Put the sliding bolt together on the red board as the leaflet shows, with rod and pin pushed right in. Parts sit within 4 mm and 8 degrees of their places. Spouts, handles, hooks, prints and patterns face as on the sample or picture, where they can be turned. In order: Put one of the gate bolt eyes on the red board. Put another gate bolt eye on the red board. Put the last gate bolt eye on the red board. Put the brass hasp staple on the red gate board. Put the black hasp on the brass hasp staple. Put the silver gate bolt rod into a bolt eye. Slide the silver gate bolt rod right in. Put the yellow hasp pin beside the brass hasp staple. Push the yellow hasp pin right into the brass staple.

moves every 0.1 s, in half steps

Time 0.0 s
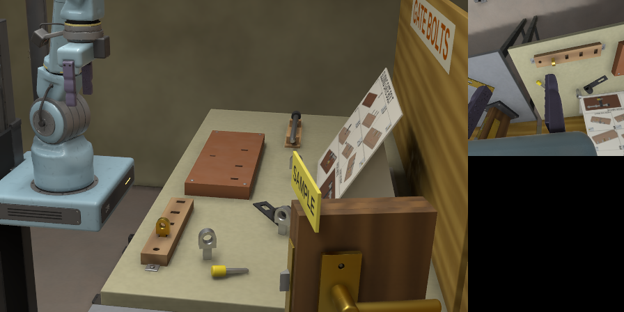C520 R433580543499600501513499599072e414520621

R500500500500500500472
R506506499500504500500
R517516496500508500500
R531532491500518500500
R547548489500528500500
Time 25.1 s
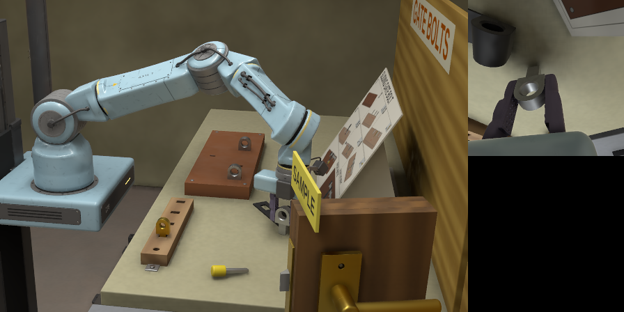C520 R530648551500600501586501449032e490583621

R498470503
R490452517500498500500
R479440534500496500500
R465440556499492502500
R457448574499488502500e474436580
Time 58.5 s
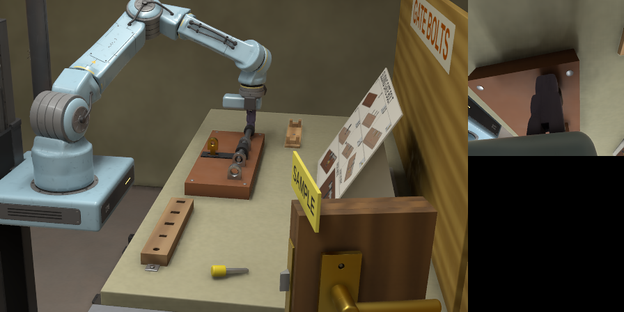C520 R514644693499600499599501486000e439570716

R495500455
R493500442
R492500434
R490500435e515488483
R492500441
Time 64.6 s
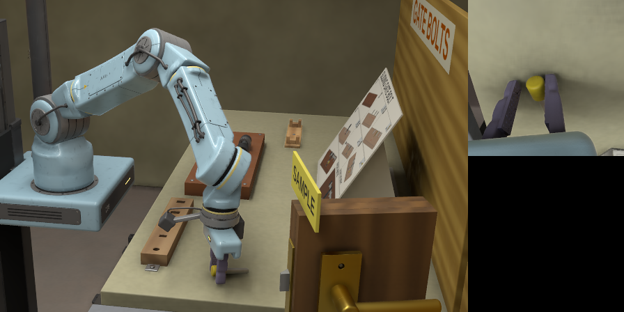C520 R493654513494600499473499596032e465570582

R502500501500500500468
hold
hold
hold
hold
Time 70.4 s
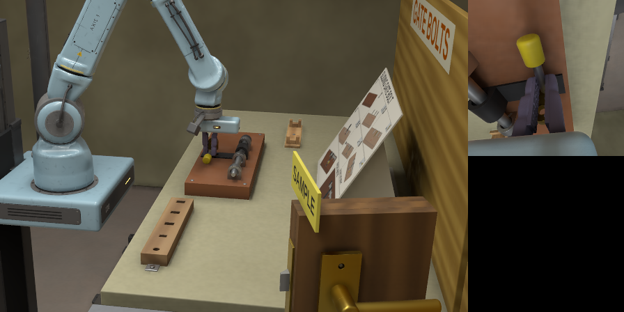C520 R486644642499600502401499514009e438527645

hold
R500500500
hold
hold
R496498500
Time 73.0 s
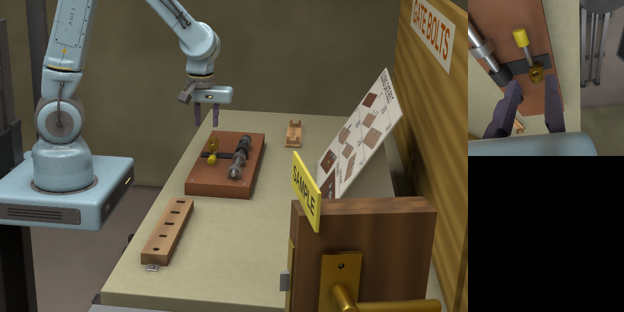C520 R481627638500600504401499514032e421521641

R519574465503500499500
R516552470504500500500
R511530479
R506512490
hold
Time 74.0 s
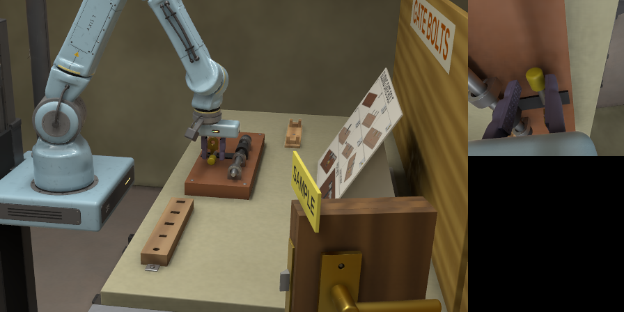C520 R485643632500600507401499514032e438527639

R501518498
hold
hold
R499500502500500500468
hold
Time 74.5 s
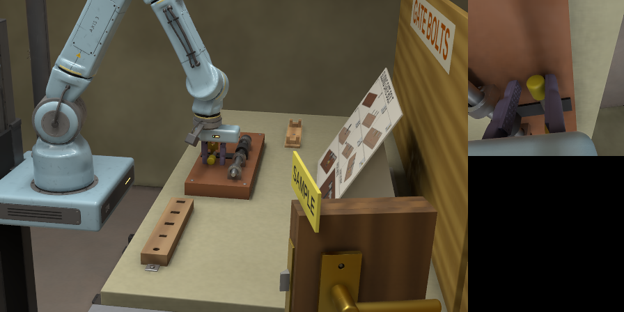C520 R485646632500600507401499515031e440528639

R500500500
hold
hold
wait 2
R499498497
R500494493
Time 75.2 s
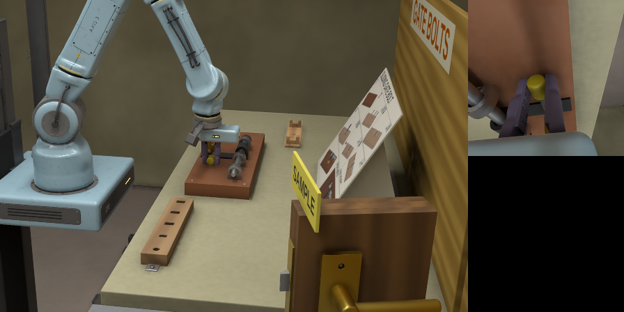C520 R485646632500600507401499514019e440528639

R502480489498500499500
R503464488e473488509
R507448497497500501500e464484513
R512442512497498501500
R512452533496498500500
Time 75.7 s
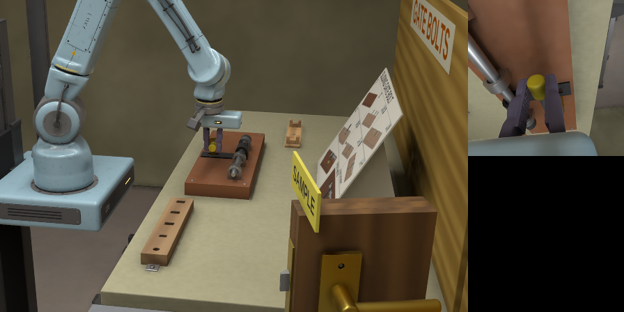C520 R487636631500600505401499514019e433524640

R513470555494500501500
R512490564494500501500
R510502560
R506506548497498501500
R503508533
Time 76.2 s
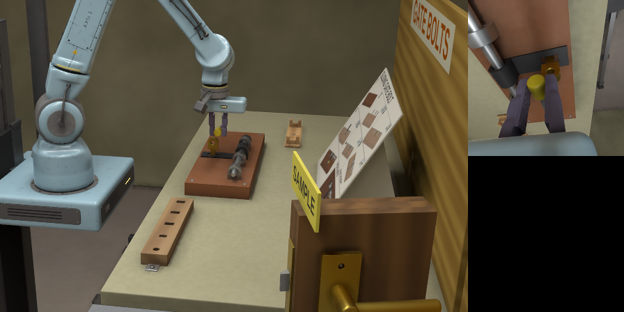C520 R490632645499600501401499514019e431524647

R502504515
R501500506
hold
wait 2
R501502498
R501506498
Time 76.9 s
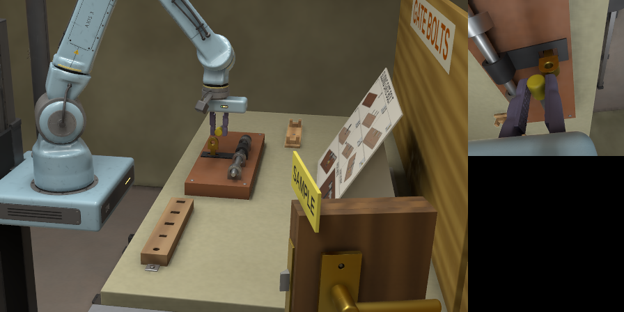C520 R490633648499600500401499513019e432524647

R501508498
R499508497
R499508497
R500508496
R499512494
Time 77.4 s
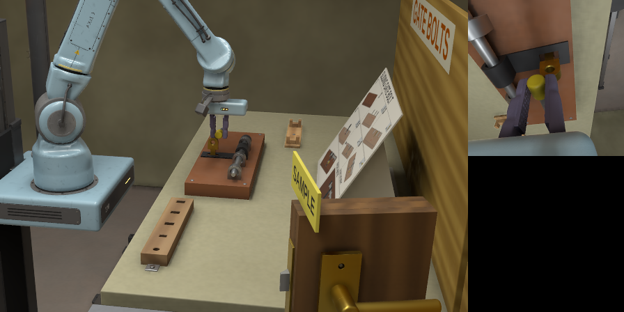C520 R490635647499600500401499513019e433525647

R499516494
R499520497
R500526500
R499530502
R497532501
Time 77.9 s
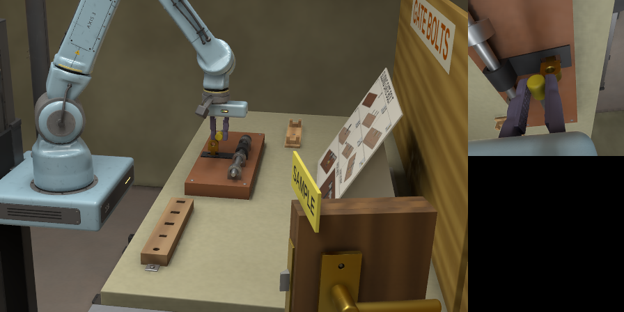C520 R490636646500600500401500513019e434525647

R497530501
R497530501
R499530502
R499526502
hold
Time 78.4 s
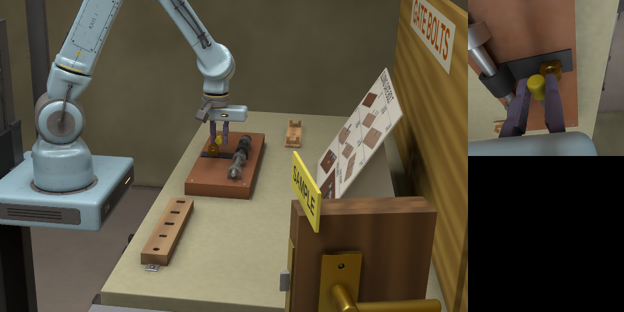C520 R490638646500600500401500513019e436526648

hold
R496524502
R496528502
R499530502
R499530502
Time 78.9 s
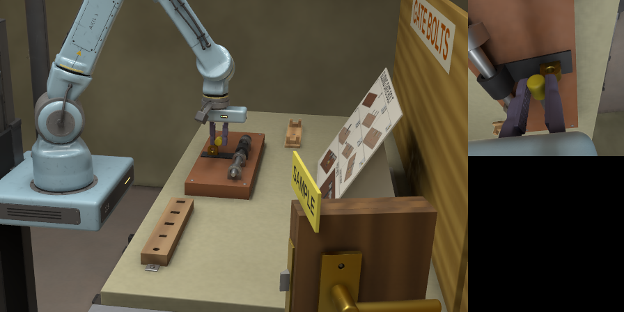C520 R490639646499600500401499513019e437526648

R499532502
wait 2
R499524502
R500514500
R498500492
R496488476
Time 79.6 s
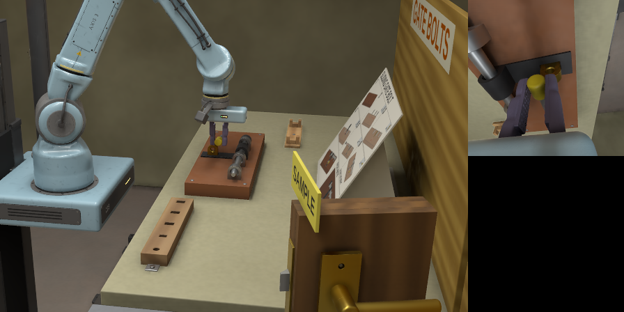C520 R490639645499600500401499513019e436526647

R492486455503500499500
R490492440
R486504435503500499500
R485514441
R484524462503500499500
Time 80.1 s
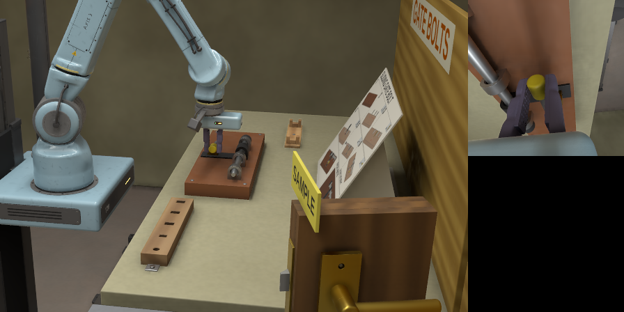C520 R486639630500600503401499513019e434525640

R484532483e518508494
R486528496e518508502
R492518502e512504500
R496510502502500501500e506502499
hold
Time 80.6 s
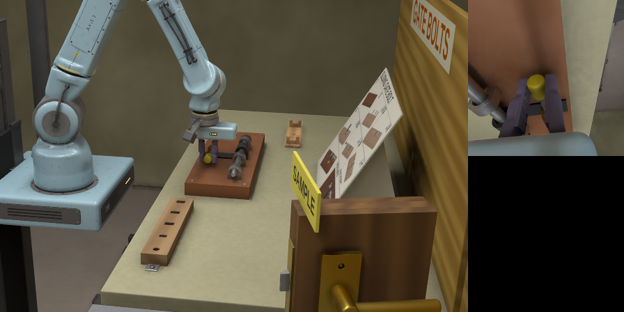C520 R484644629499600504401499513019e438526639

hold
hold
R501500503
R501500506501500498500
R501500510503500499500
R500500512
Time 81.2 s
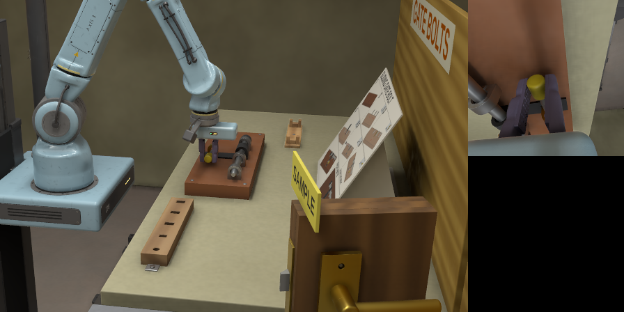C520 R484644630500600505401499513019e438526639

R500500512
R502500513
R503500511
R503502511
R502502513
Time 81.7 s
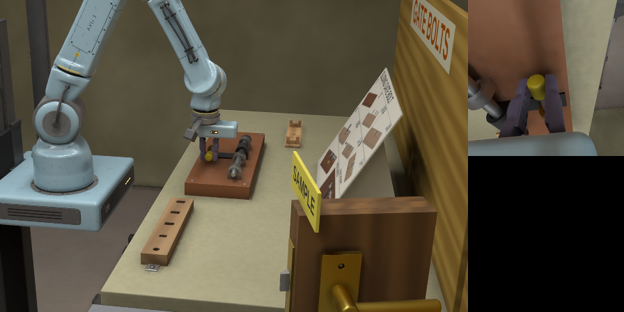C520 R484644633500600505401499513019e438526640

R502500513
R502500513
R502502513
R502502515
R502500515
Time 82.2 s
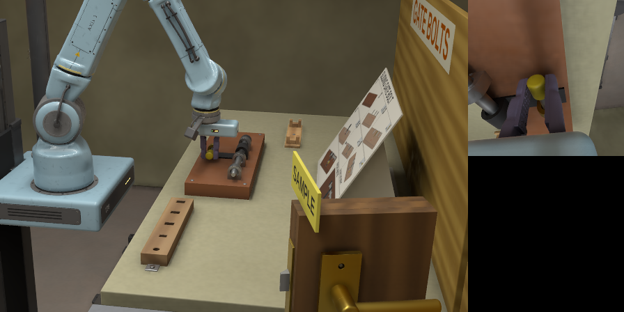C520 R485644636500600505401499513019e438526642

R502500513
R502502513
R501502514
R501500514
R502500513
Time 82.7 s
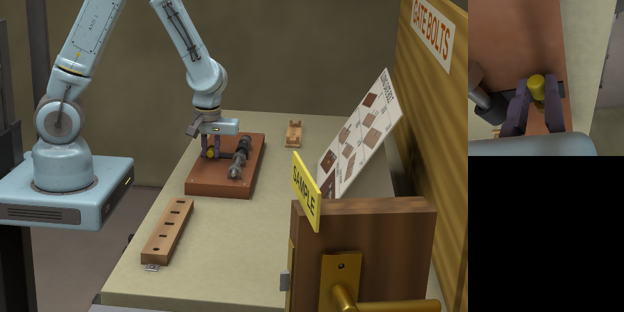C520 R485644639500600505401499513019e438526643

R502502513
R501500514
R501500514
R502500513
R502500513
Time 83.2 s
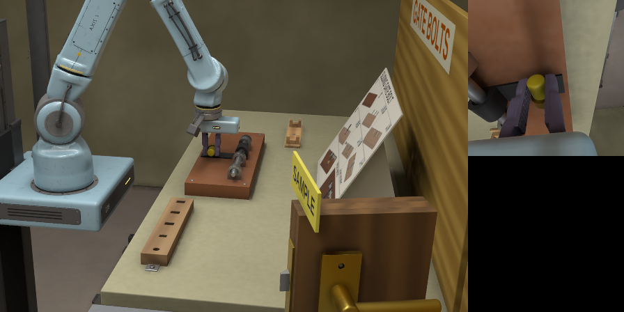C520 R486644642500600505401499513019e438527644

hold
R500500500500500500500
hold
hold
hold
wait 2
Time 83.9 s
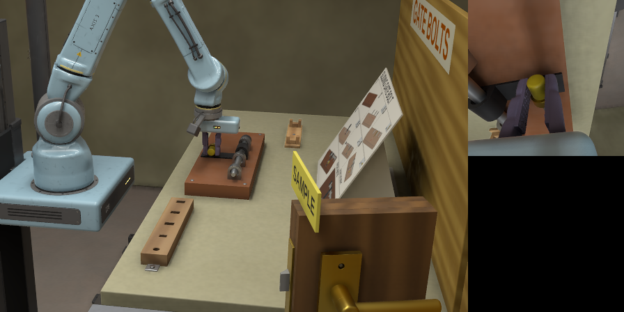C520 R486644643500600505401499513019e438527645

R499500502502500501511
hold
hold
R500502500501500498500
hold
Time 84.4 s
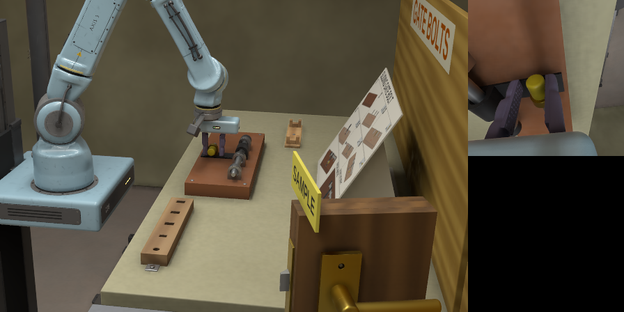C520 R486644643500600506401499513030e438527644

R498498499
R494496501
R494490501
R497480501
R500462500
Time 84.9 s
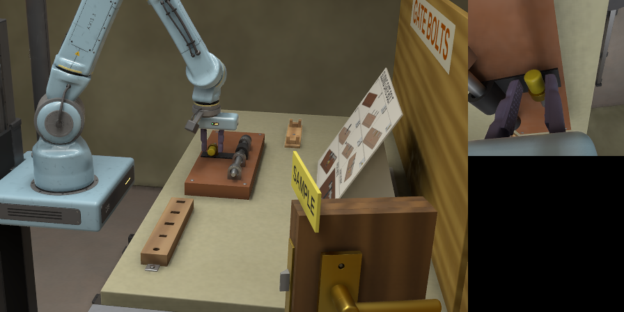C520 R485642643500600506401499513030e435526644

R498444499500500500540
R493430500500500500540
R487424502500500500540
R481422505499500502531
R478424505
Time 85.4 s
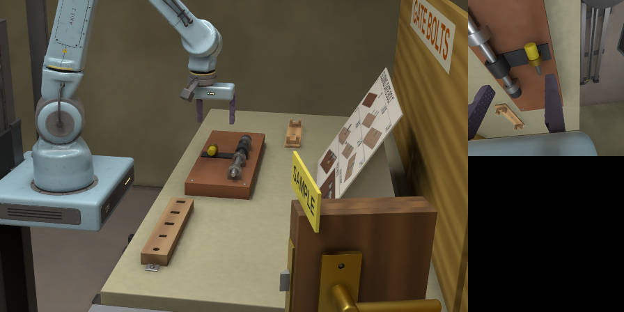C520 R482621643500600505401499513072e419520641

R479440504
R486460501
R494478501
hold
hold
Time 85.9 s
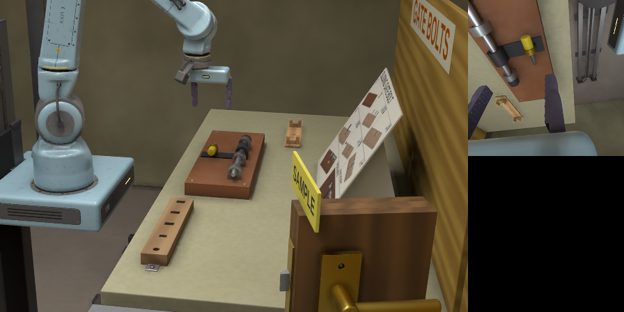C520 R479613644500600505401499513072e410518640

R500502500
hold
hold
hold
hold
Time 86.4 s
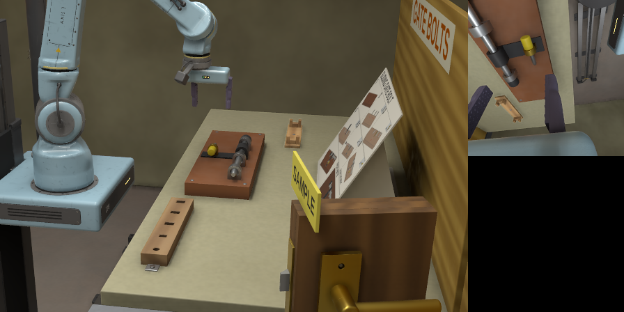C520 R479613644499600505401499513072e410518640

hold
hold
hold
hold
hold
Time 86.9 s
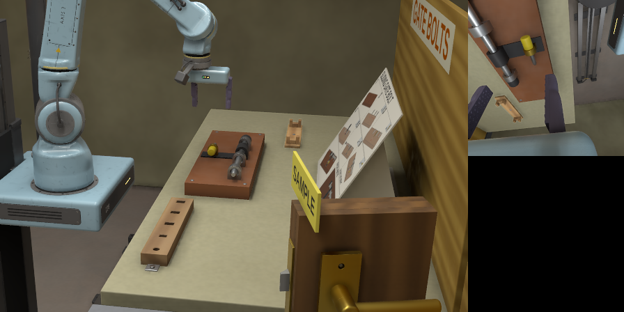C520 R479613644499600505401499513072e410518640

done
